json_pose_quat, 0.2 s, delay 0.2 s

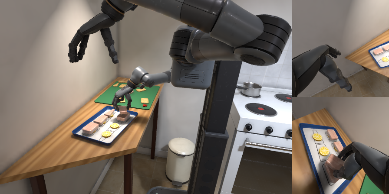R 391 -61 82, -2 1 -100, 93 37 -2, 42, tips 17 15 123, 26 73 125, 6 74 125, -13 41 59. L 361 365 465, -1 0 -100, -100 0 1, 96, tips 17 13 122, 29 -106 123, 6 -107 125, -18 -107 121. Base. Camera 127 940 603, 12 -91 -40, -99 -15 5
{"right": {"position": [0.391, -0.061, 0.082], "rotation": [0.012, -0.563, -0.827, 0.002], "gripper": 0.042, "thumb": [0.017, 0.015, 0.123], "index": [0.026, 0.073, 0.125], "middle": [0.006, 0.074, 0.125], "ring": [-0.013, 0.041, 0.059]}, "left": {"position": [0.361, 0.365, 0.465], "rotation": [0.001, 0.707, -0.707, -0.004], "gripper": 0.096, "thumb": [0.017, 0.013, 0.122], "index": [0.029, -0.106, 0.123], "middle": [0.006, -0.107, 0.125], "ring": [-0.018, -0.107, 0.121]}, "base": [0.000, 0.000, 0.000]}

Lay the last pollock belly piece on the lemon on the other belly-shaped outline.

{"right": {"position": [0.408, 0.003, 0.070], "rotation": [0.005, -0.736, -0.677, 0.003], "gripper": 0.027, "thumb": [0.017, 0.022, 0.123], "index": [0.026, 0.070, 0.124], "middle": [0.006, 0.071, 0.123]}, "left": {"position": [0.360, 0.365, 0.465]}}
